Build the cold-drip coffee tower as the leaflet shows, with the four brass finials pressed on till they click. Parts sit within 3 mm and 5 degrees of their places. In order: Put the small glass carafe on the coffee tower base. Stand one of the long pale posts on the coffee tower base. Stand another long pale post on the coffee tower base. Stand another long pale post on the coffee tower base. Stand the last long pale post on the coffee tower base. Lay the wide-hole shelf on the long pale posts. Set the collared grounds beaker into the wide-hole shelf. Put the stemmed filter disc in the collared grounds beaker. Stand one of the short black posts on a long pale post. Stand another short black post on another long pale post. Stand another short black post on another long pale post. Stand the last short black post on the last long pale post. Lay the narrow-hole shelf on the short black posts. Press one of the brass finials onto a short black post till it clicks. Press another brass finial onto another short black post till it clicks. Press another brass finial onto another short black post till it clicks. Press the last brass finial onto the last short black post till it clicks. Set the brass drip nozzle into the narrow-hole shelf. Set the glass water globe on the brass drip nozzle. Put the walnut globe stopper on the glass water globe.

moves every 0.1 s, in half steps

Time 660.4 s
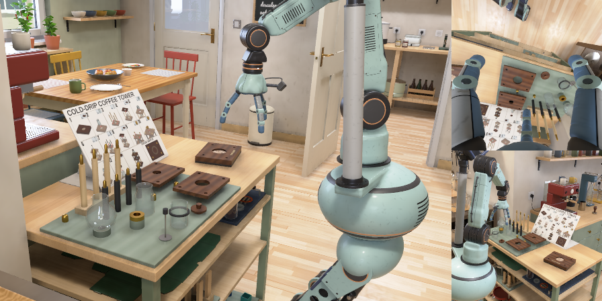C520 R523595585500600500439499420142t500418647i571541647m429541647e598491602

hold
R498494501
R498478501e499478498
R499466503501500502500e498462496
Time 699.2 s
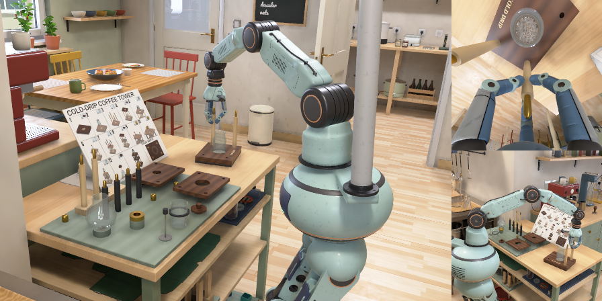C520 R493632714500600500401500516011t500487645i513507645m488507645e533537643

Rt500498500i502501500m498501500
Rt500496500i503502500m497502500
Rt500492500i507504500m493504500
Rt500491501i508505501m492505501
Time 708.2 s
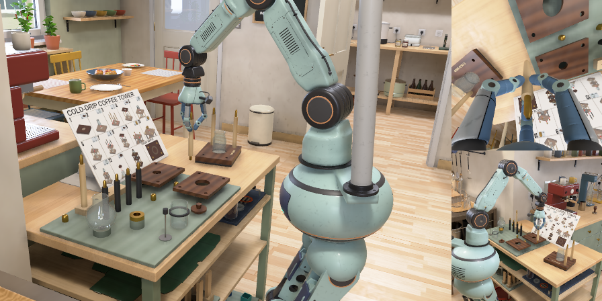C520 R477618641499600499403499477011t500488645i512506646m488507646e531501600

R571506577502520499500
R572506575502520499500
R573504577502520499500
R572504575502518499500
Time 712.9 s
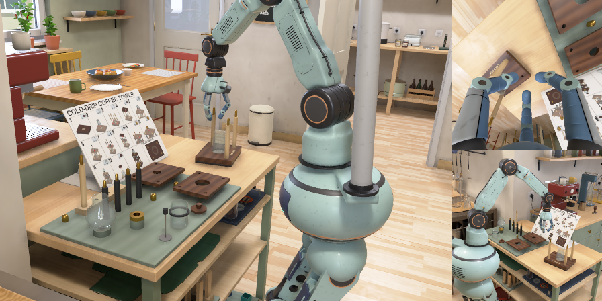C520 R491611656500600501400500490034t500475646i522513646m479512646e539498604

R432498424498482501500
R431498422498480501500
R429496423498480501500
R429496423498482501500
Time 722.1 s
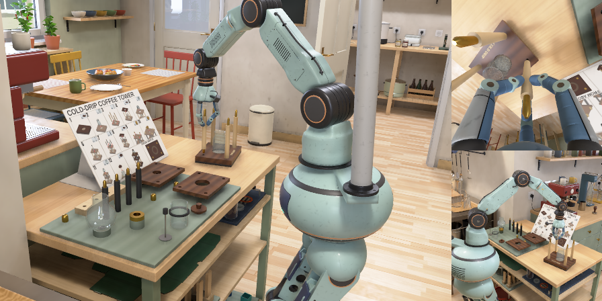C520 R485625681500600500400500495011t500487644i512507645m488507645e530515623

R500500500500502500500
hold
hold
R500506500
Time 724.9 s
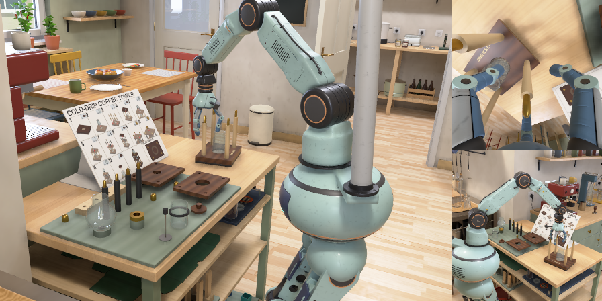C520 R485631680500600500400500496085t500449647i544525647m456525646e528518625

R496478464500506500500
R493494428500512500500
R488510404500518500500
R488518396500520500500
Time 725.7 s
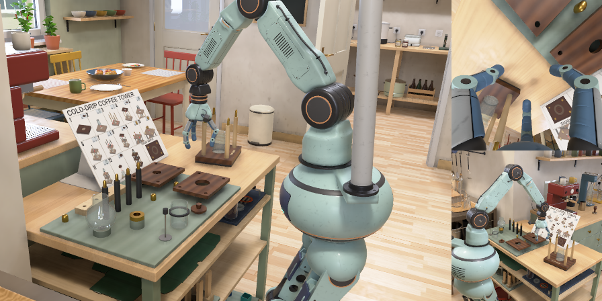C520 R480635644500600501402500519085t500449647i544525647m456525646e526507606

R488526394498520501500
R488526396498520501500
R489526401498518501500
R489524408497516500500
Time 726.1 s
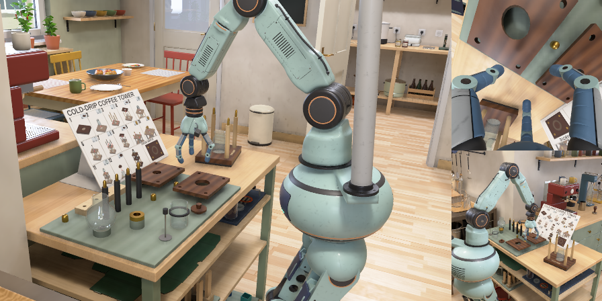C520 R478641621500600501406500533085t500449647i544525647m456525646e522506597

R492522421499514498500
R493524441500510500500
R496524464498506501500
R499522486
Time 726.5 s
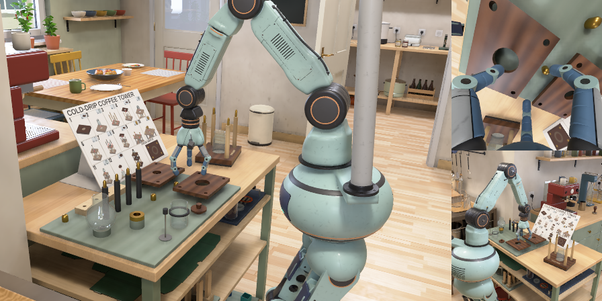C520 R476646608500600501409500541085t500449647i544525647m456525646e518508591

R499516498
R498508501
hold
hold
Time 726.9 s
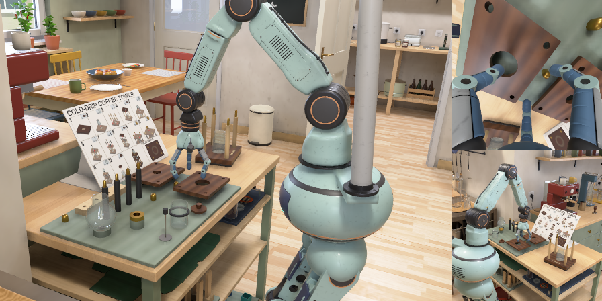C520 R476648607500600500409500541085t500449647i544525647m456525646e516509592

hold
hold
R500512500500502500500
R498524501
R498528501
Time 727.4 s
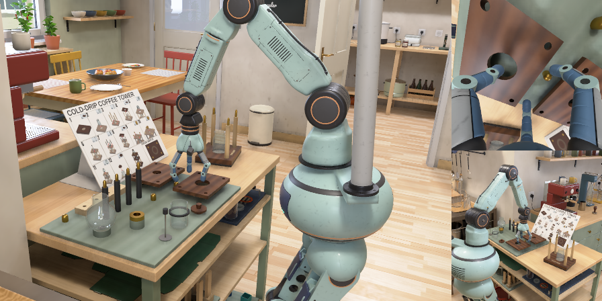C520 R476651607500600500409500542085t500449647i544525647m456525646e515511592

R498526501
R500520500
R500514500
hold
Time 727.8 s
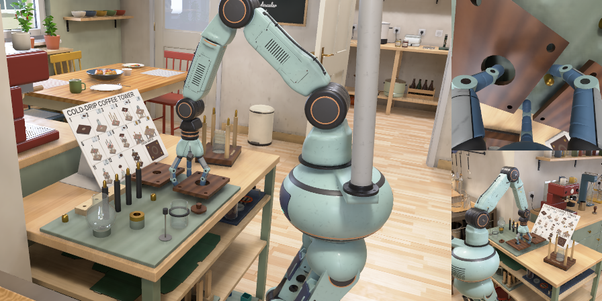C520 R476655608500600500409500542085t500449647i544525647m456525646e512514593

hold
hold
R500500500
Rt500511500i495497500m505497500
Rt500515502
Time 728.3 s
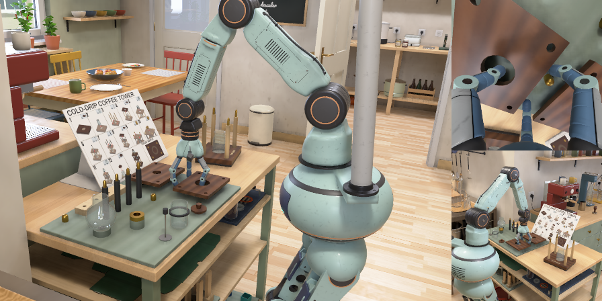C520 R476655608500600500409500542078t500455647i542524647m458524646e512514593

Rt500515502
Rt500515501
Rt500517499
Rt500518497
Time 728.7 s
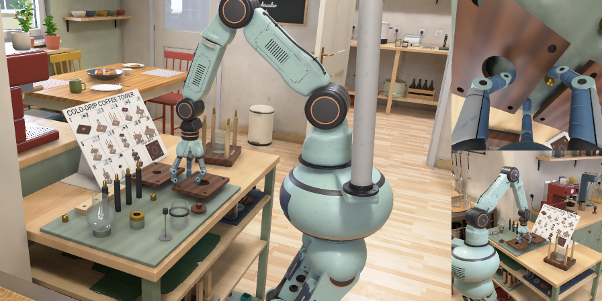C520 R476655608500600500409500542064t500472649i539524647m461524646e512514593

Rt500519496
Rt500519496i499496500m501496501
Rt500519495i499492499m501492500
Rt500520494i499487499m501486500
Rt500520493i498483498m503483499
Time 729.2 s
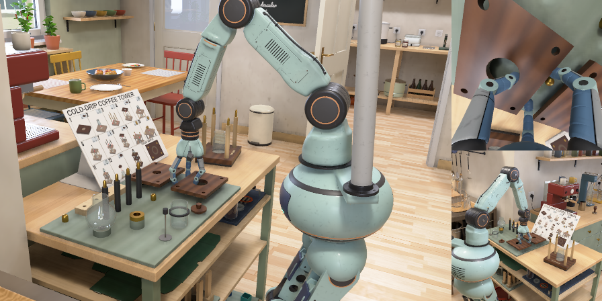C520 R476655608500600500409500542063t500478650i539528647m460528647e512514593

Ri495482497m505482498
hold
R500498500
R502482499
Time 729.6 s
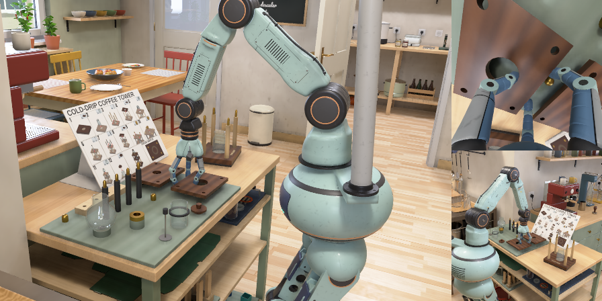C520 R476655608501600500409500542062t500477651i539526646m461526647e512514593

R502460499
R500432500
R500410503
R503400510
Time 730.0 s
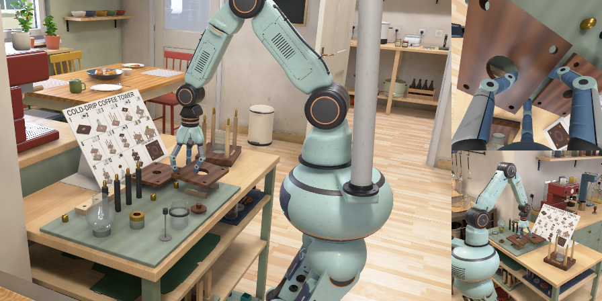C520 R476641608500600500409500542062t500476651i539525646m461525647e520505590

R505402522
R507414546499496498500
R510428572
R511440586500496497500
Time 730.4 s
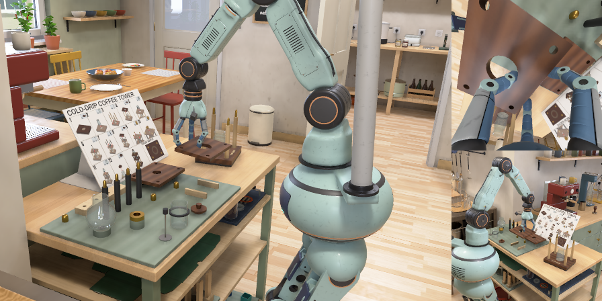C520 R478622617499600499408500540062t500476651i539525646m461524647e532497590

R512448591502494499500
R511454592502494499500
R512458596500494500500
R513466598500494500500
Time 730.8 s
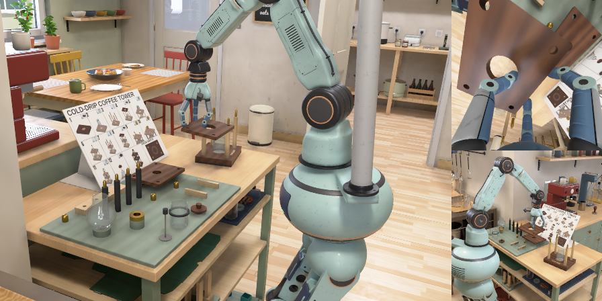C520 R480612638499600499407500536062t500476651i539524646m461524647e536497596

R516472601502494499500
R516480601502494499500
R514488602502494499500
R515494604502494499500
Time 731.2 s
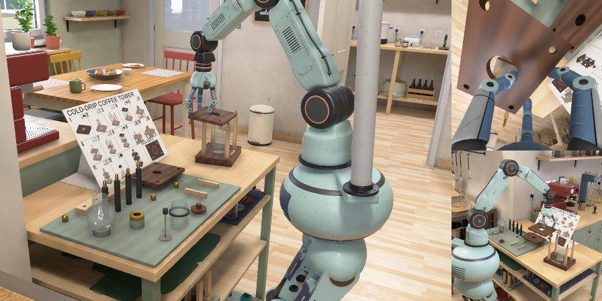C520 R483607660500600499405500531062t500476651i539524646m461524647e536500606

R515496604502494499500
R515498607502494499500
R514498602502494499500
R514498592499494496500
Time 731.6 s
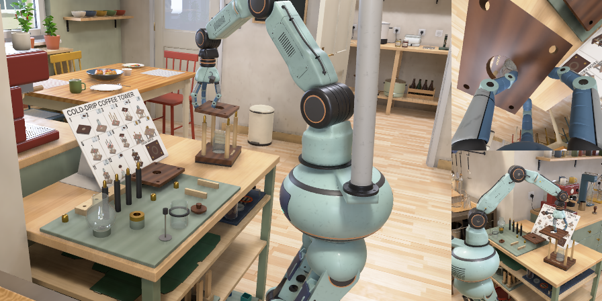C520 R486607683500600499404500527062t500476651i539524646m461524647e535509619

R512500584499494493500
R508512563499496493500
R505522540501498494500
R502522519
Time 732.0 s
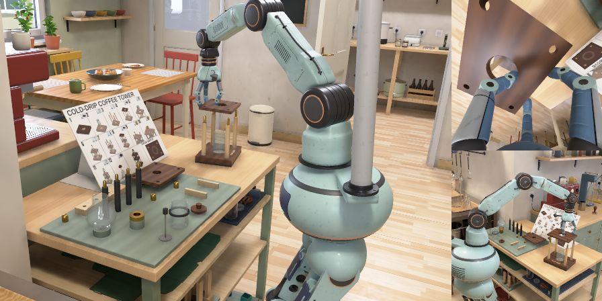C520 R488609697505600498403505524062t500476651i539524646m461524647e532519630

R502516506
R500510500
hold
hold
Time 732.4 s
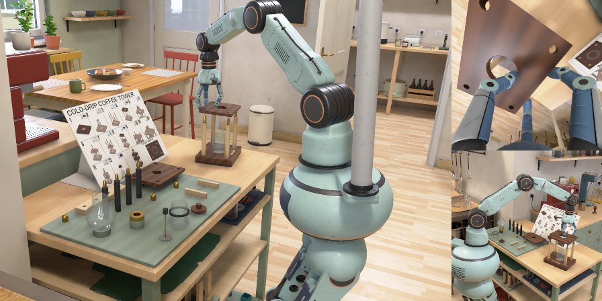C520 R489612698505600499403505524062t500476651i539524646m461524647e532520631

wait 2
R500500500
hold
R502506499501500494500
R503514497501498492500
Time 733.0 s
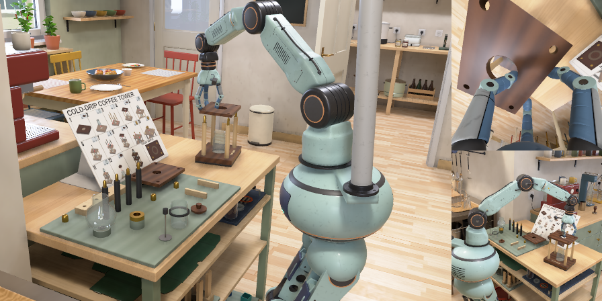C520 R489613697507600499403507523062t500476651i539524646m461524647e531521631

R502520499
R500522500500500497500
R499524498
R499528498
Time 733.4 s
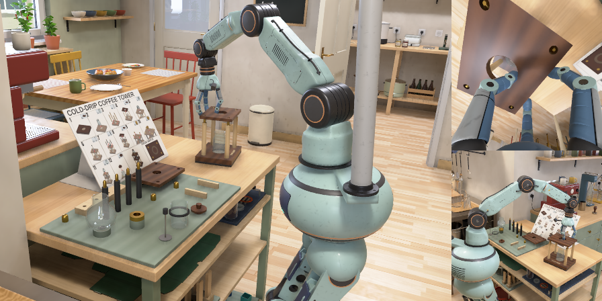C520 R489618697509600499403509523062t500476651i539524646m461524647e530523632

R500526500
R500520500
R502510499
hold
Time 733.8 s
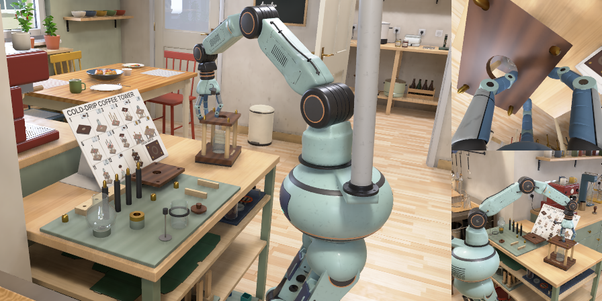C520 R489622697509600499403509523061t500476651i539524646m461524647e529525632

R500500500
hold
Rt500517494i500498501m500498500
Rt500506498i500499500m500499500
R500498500t500499500i501500500m499500500
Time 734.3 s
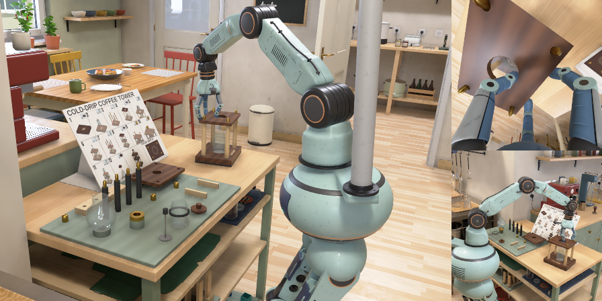C520 R489622697509600499403509523063t500476651i539527646m461527647e529525632

R500480500t500496500i503499500m497499500
R499460496t500494499i505501500m495501500
R498448473501494504500t500477495i516506500m484507500
R495452447500486510500t500472495i517508500m483508500
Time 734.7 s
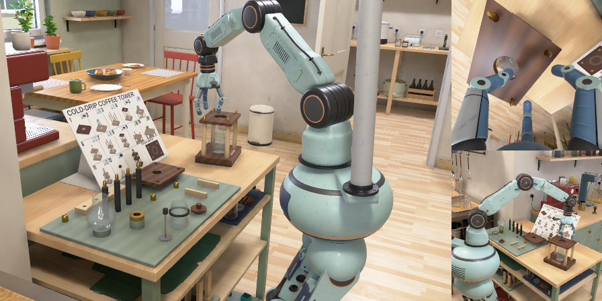C520 R489613694507600500402507520088t500460649i549530647m450530647e531520629

R494468420500480513500t500481496i510504500m491504499
R494488401499478511500t500494499i500499500m500499500
R492498393498476507500i494496500m506496500
R489502392497474503500t500501500i492495500m507495500
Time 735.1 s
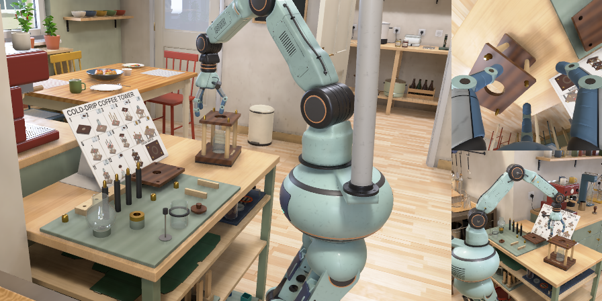C520 R487611672500600501400500503099t500448647i552530646m448530647e535506615

R489506395497474500500t500501500i492495500m508495500
R489510395499476498500i494496500m507496500
R489514395500476500500
R490518397498476501500m502499500
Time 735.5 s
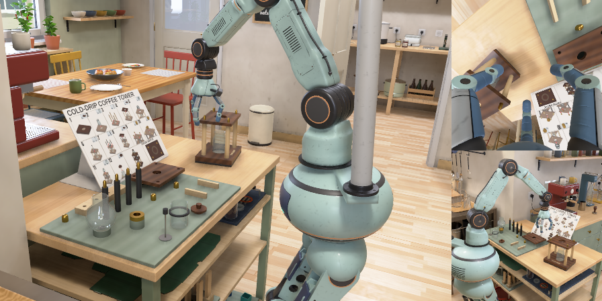C520 R485613649500600501401500484087t500448647i545526646m455526647e536499603

R490520397497476500500
R492520398499476498500
R490520397499476498500
R490520397498476501500
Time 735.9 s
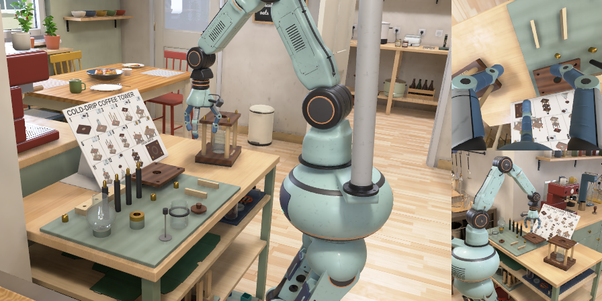C520 R483618626500600501406501466087t500449647i545526646m456526647e536496593

R490518400498476501500
R490518397497474500500
R490520397497474500500
R489520395498476501500
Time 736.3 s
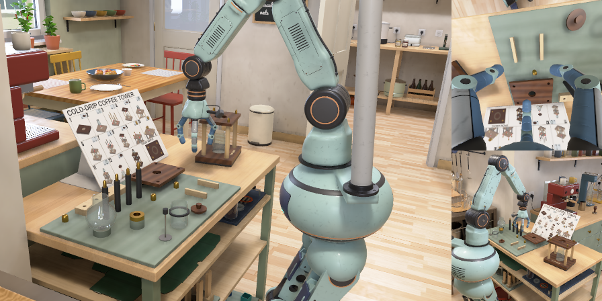C520 R481622604500600500414500449087t500449647i545526646m456526647e535494585

R489520395498476501500
R490520397499476498500
R489520398499476498500
R489520398498476501500
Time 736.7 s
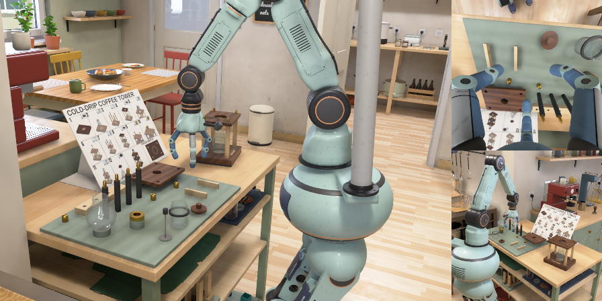C520 R478627581500600501425501434087t500449647i545526646m456526647e532495576

R490520397498476501500
R490520397497476500500
R489520398497476500500
R489520398498476501500
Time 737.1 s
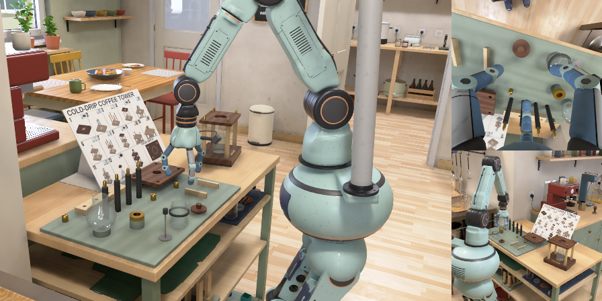C520 R477631558500600501438501422087t500449647i545526646m456526647e528498567

R489518405498478501500
R491518417497480500500
R492518437497484500500
R494522455497490500500
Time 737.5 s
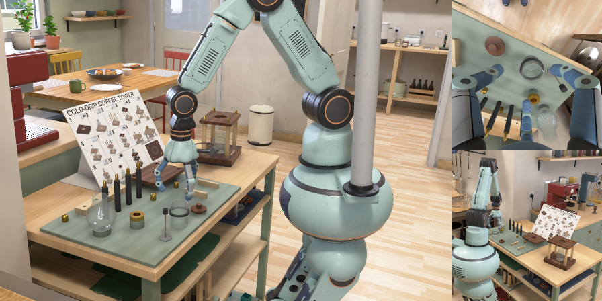C520 R475635542500600500449500414087t500449647i545526646m456526647e524501559

R497520477498496501500
R499518493500498500500
R500512500
hold
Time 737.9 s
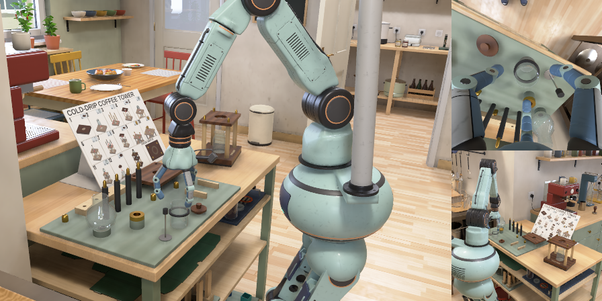C520 R475638540500600500451501413087t500449647i545526646m456526647e521504556

hold
hold
hold
R498512501t500511500i490495500m509495500
R498524501t500507499i491495499m509495499
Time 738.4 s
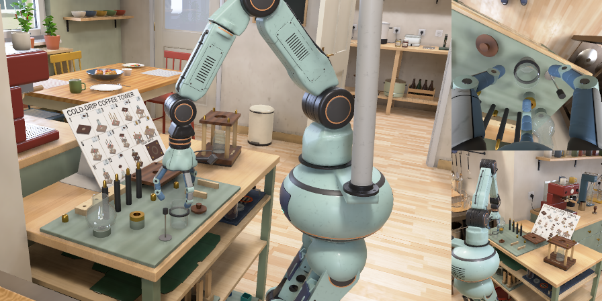C520 R475640540500600500451500413077t500454647i540523646m460523647e521504556

R498530501t500503500i497498500m503498500
R500528500t500502500i498499500m503498500
R500520500t500514498i485491497m515491497
R500514500t500504500i497498500m503498500
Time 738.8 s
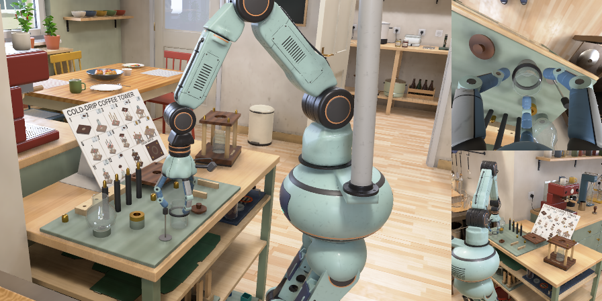C520 R475645540500600500450500413055t500463646i531518645m470517645e517508555

Rt500508499i490494498m510494498
R500502500t500495501i506503502m494503501
Rm495503501
hold
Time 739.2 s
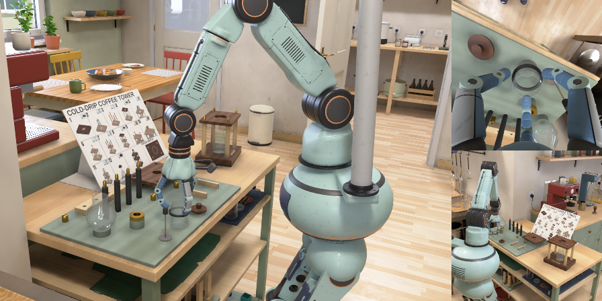C520 R475646540500600500451500413062t500460646i534519647m467519646e516508555

Rt500505500i496498500m504498500
Rt500505500i495498500m504498500
Rt500505500i495498500m504498500
Rt500505500i495497500m504498500
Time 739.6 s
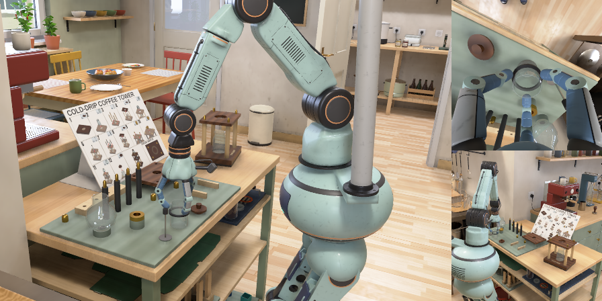C520 R475646540500600500451500413053t500465647i529517647m470517646e516508555

Rt500505500i495497500m504498500
Rt500505500i495497500m504498500
Rt500505500i498499500m504498500
Rt500501500i498499499m501499500
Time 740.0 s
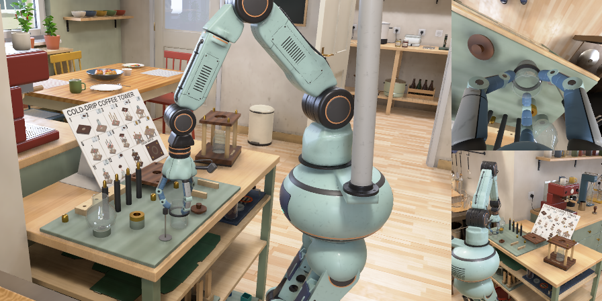C520 R475646540500600500451500413045t500470647i527516647m473516647e516508555

Rt500510496i485491493m514492494
Rt500521491i472484485m526485486
R500496500t500528486i466480478m534481479
R500478500t500527487i466481479m533481480
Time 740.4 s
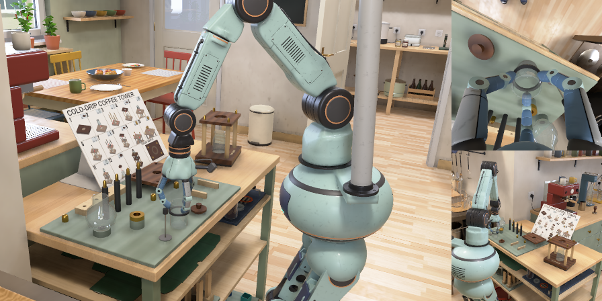C520 R475645540500600500451500413041t500472646i525514646m475515646e517508555

R502460506
R507452533498508501500t500526488
R511452564500516500500
R514456587500520500500
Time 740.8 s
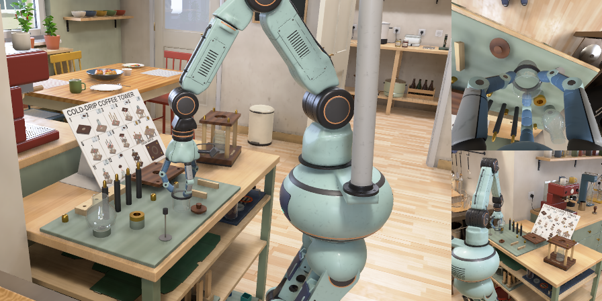C520 R476635549500600500444500417041t500472646i525515646m475515646e523502561

R517462597500522500500
R518466601502524499500
R517468600502524499500
R517468600502522499500
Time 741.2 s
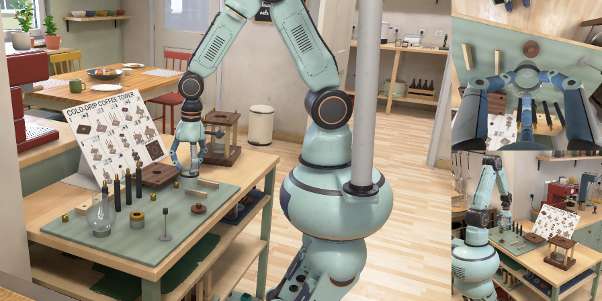C520 R480628571500600499431499428041t500472646i525515646m475515646e531496571

R517466600502522499500
R518466601502524499500
R518468601502524499500
R517468603502524499500
